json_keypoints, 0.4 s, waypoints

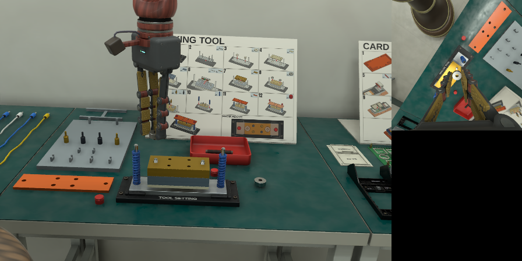R 571 -94 953, 1 0 -100, 62 79 0, 23. Camera -103 -321 1246, 90 20 -39, 23 -97 4
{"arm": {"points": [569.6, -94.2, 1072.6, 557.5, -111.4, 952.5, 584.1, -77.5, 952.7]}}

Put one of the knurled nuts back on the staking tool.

{"arm": {"points": [569.3, -94.4, 1063.8, 559.2, -108.6, 943.7, 581.1, -80.7, 943.8]}}
